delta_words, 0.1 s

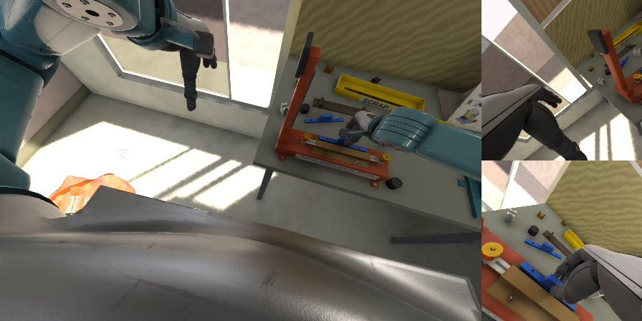R 332 476 303, 2 100 1, 36 -1 93, 8, tips 15 32 124, 24 55 125, 6 56 125. L -77 253 292, 0 100 0, -24 0 -97, 96, tips 15 12 123, 21 -106 124, 4 -106 125. Base. Camera 1360, 0 90 43, 100 0 0

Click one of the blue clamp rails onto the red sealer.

R right 0 tipaway 0 close 8t501508498i499495498m500496498 L right 0 B500500500
